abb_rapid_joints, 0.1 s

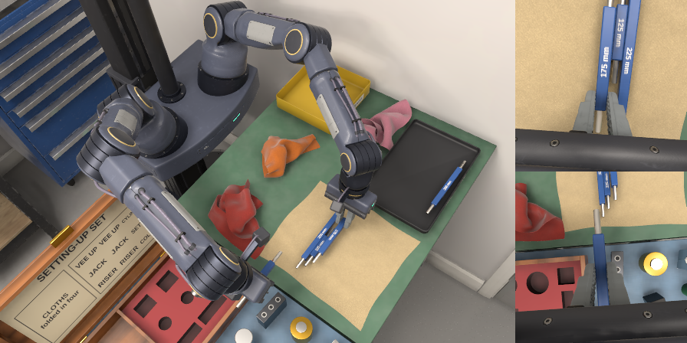R joints 22 47 17 46 -10 89 -100, 598 -336 171, 0 38 -93, 100 0 0, 13. L joints -14 76 18 39 -27 70 -60, 636 -61 38, 0 -21 -98, -100 0 0, 13. Torso joints 524. Camera 889 -548 1091, -41 38 -83, 78 62 -10
T_ROB_R: MoveAbsJ [22.4,47.1,16.8,46.0,-10.3,88.6,-100.4], vmax, fine, tool0;
T_ROB_R: g_MoveTo 13.2;
T_ROB_L: MoveAbsJ [-14.5,76.2,18.5,39.0,-27.1,70.3,-60.1], vmax, fine, tool0;
T_ROB_L: g_MoveTo 13.3;
Set_torso [524.4];

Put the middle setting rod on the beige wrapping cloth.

T_ROB_R: g_MoveTo 0.0;
T_ROB_L: MoveAbsJ [-14.4,76.4,18.5,39.1,-27.0,70.1,-60.1], vmax, fine, tool0;
T_ROB_L: g_MoveTo 0.1;
